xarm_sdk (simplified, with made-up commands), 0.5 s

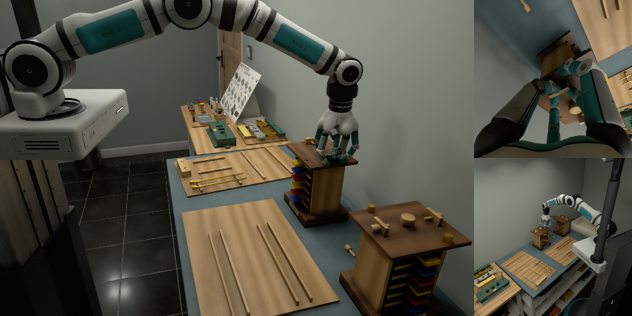R 770 116 227, 2 5 -100, -28 96 4, 28, tips 0 8 138, 27 -11 146, 14 25 147, -14 25 148, -23 -8 146. Base. Camera 520 -747 647, -3 90 -44, 100 3 -1
arm.set_servo_cartesian([769.6, 116.1, 227.3, 177.7, 1.9, -163.6])
arm.set_gripper_position(149)
arm.move_thumb(0.0, 7.5, 137.9)
arm.move_index(26.7, -11.5, 145.7)
arm.move_middle(14.2, 25.3, 147.3)
arm.move_ring(-14.2, 25.2, 148.3)
arm.move_little(-23.1, -7.7, 146.3)
base.move(0.0, 0.0, 0.0)

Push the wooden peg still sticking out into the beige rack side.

arm.set_servo_cartesian([768.6, 118.7, 224.8, 177.9, 1.9, -163.5])
arm.set_gripper_position(143)
arm.move_thumb(0.0, -10.4, 144.3)
arm.move_index(18.3, 1.3, 146.5)
arm.move_middle(22.1, 8.3, 141.6)
arm.move_ring(-26.6, 14.3, 144.5)
arm.move_little(-23.2, -7.8, 146.4)
base.move(0.0, 0.2, 0.1)
